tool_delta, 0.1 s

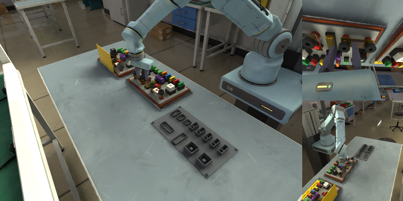R -87 464 739, 0 100 1, -83 -1 56, 41. Base. Camera 533, -4 65 76, 100 6 0

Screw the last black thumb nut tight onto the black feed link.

R509498499500500445500 B500500500
